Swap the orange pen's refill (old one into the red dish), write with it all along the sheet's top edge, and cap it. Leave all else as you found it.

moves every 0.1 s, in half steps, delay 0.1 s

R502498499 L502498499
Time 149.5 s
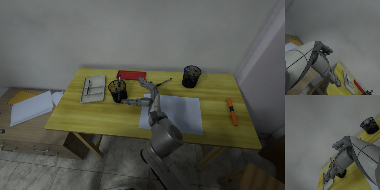C552 R486609342416509554554500584104t509490633i525612635m507613635r489613631e549629218 L346623321574512567566506425104t509510633i525388635m507387635r489387631e360627187

B499501495
B498505481
L501498497 B497509464
B496513449
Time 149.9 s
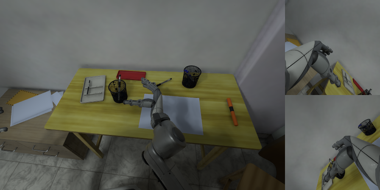C552 R490609340418509557557501582104t509490633i525612635m507613635r489613631e549629216 L349623324576512564564506423104t509510633i525388635m507387635r489387631e359627189

R498498497 B495516440
B495517436
B495515439
B496513449
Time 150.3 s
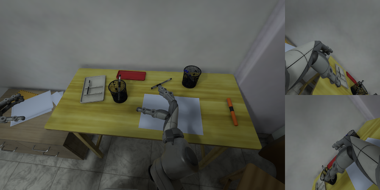C552 R505609329430509570571500571104t509490633i525612635m507613635r489613631e542629197 L364623338586512549549506413104t509510633i525388635m507387635r489387631e350627203

B497509463
B498505481
hold
hold
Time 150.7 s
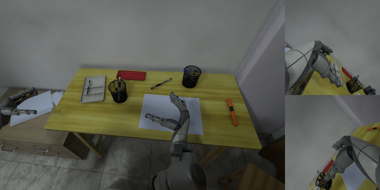C552 R512609323436509577577500564104t509490633i525612635m507613635r489613631e535629185 L372623344590512541541506409104t509510633i525388635m507387635r489387631e345627213

hold
hold
hold
Lr499514501
Lr499542493
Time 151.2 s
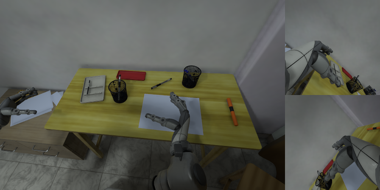C552 R512609323436509577577500564104t509490633i525612635m507613635r489613631e535629185 L372623344590512541541506409104t509510633i525388635m507387635r489387631e345627213

Li501500500r500564464
Lr501549446
Lr502523455
hold
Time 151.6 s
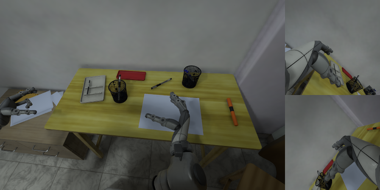C552 R512609323436509577577500564104t509490633i525612635m507613635r489613631e535629186 L372623344590512541541506409104t509510633i526388635m507387635r488455586e345627213

Lr501501493
Rm500499500r500499500 Lt500497501i500501501m500501500r500500495
R503498498501502497500t501504501i500496501m500496500r500496500 L504496500499502498500t501494501i500505501m500504500
R507498500501504494500t501507501i500493501m500493500r500493500 L508494502500506496500t501491501i500508501m500508500
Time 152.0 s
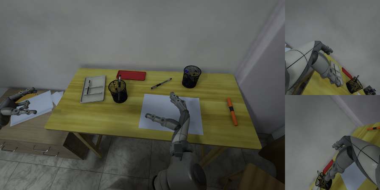C552 R512609323436509577577500564104t509490633i525612635m507612635r489612631e535629185 L372623344590512541541506409104t509509634i526389635m507388635r489457572e345627213

R517500504502508489500t502510500i500490500m500490500r500491500 L518488505498512494500t502490500i500509500m500510500
R525500505501514483500t502510500i500490499m500489500r500490500 L528482510496520491500t502491499m500510500
R531500508501518476500t502510500i500491499m500489500r500489500 L540476515495526489500t501491500m500510500
R538500511502522473500t502509500i500491500m500490500r500489500 L546472516494530487500t501491500i500503499m500510500
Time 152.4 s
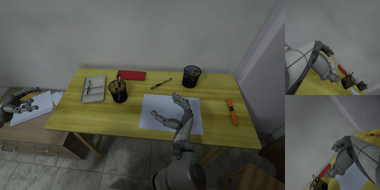C552 R516609324444515581581492558080t511503634i525599635m506599635r489600631e533630186 L377620346595508530530502405079t511496634i526400636m506400635r489457571e342626217

R541500512499524472500t502510500i500490500m500490500r500489500 L549468516492534488500t502490500i500507499m500511500
R543500511497526473500t502510500i500490500m500490500r500490500e464514518 L550466515489536490500t502490500i500509500m500511500
R541500509498528475500t502510500i500490500m500490500r500495500e461514520 L552466514488534493500t501491500i500510500m500510500
R541500509497528476500t500506500i500496500m500498500r500495500 L554466513487534499500t500498500i500510500m500505500
